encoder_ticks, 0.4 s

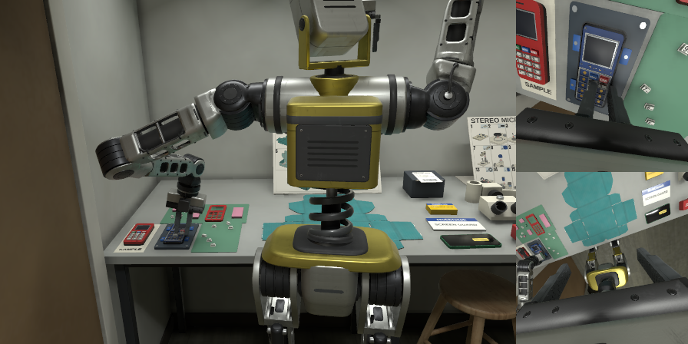R joints 152 16 -111 83 -32 100 -119, 338 -47 554, 0 0 -100, 0 -100 0, 110. L joints -40 63 10 118 46 -81 31, 225 449 32, -7 21 -98, 12 -97 -22, 20. Torso joints 472. Base. Camera -869 4 589, 94 17 -31, 17 -98 -3
3781,2233,790,2996,1685,3180,692,110,1588,2769,2164,3391,2566,1123,2401,20,472,0,0,2048

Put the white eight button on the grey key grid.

3781,2233,790,2996,1685,3180,692,110,1571,2773,2193,3406,2577,1111,2400,20,472,0,0,2048
